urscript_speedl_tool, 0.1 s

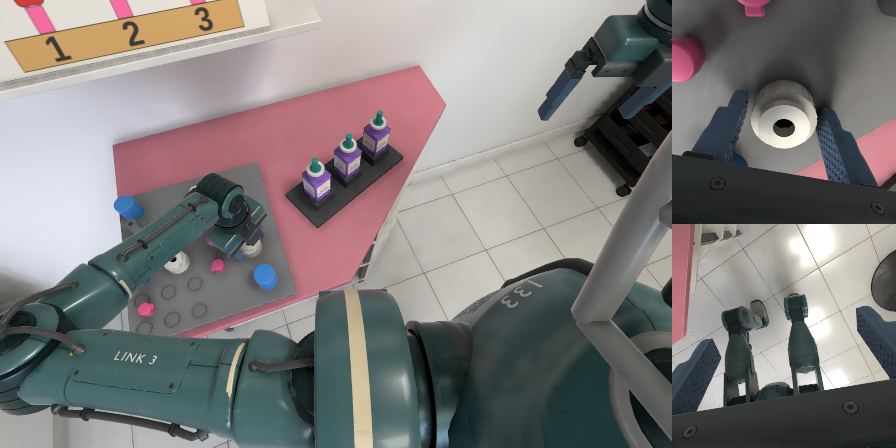R 362 348 352, 0 100 0, 100 0 4, 110. L -184 680 278, 1 100 0, 54 0 84, 56. Base. Camera 705, 1 90 44, 100 -1 0

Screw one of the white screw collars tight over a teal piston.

speedl(in_tool([0.000, 0.000, 0.000, 0.00, 0.00, 0.00]), a=5) # right
rq_move(0) # right
speedl(in_tool([0.000, 0.000, 0.000, 0.00, 0.00, 0.00]), a=5) # left
rq_move(174) # left
set_base([0.000, 0.000, 0.00])
